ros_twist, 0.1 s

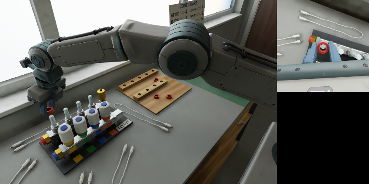R 743 391 170, 32 15 -93, 41 -91 0, 27. Base. Camera 189 502 571, 57 -58 -58, -71 -70 0

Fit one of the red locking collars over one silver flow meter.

twist: {linear: {x: 0.000, y: 0.002, z: -0.037}, angular: {x: 0.00, y: 0.00, z: 0.00}}
gripper: {position: 0.024}
cmd_vel: {linear: {x: 0.000, y: 0.000}, angular: {z: 0.00}}
